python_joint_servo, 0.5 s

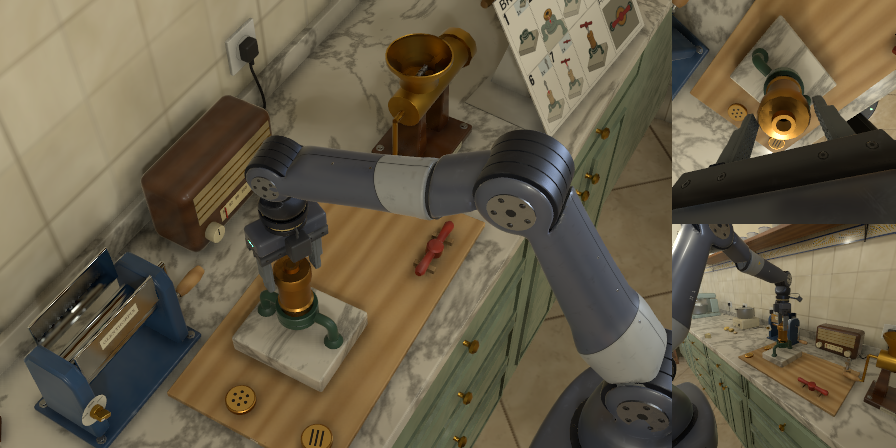R joints -10 39 63 0 78 34, 581 94 193, 0 0 -100, -41 -91 0, 69. Torso joints 541. Base. Camera 15 715 1296, 39 -51 -77, -83 -56 -5
arm.servo_j([-0.176, 0.681, 1.104, 0.002, 1.355, 0.598])
arm.gripper.move(0.069)
torso.move(0.541)
base.move(0.000, 0.000, 0.000)

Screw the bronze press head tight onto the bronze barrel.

arm.servo_j([-0.174, 0.683, 1.102, 0.004, 1.359, -0.497])
